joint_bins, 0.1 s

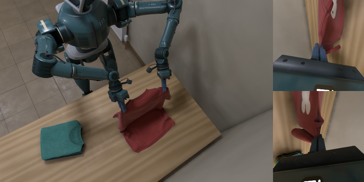R joints 120 14 -125 103 -113 59 -11, 556 -51 1052, 67 -4 -74, 70 36 62, 3. L joints 116 55 -123 111 -117 41 -42, 566 217 1054, 67 -21 -71, -64 31 -70, 3. Torso joints 429. Base. Camera 846 -243 2010, -33 29 -90, 53 85 8

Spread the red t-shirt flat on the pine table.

126 128 127 134 126 130 134 0 125 132 127 134 124 129 130 3 128 128 128 128
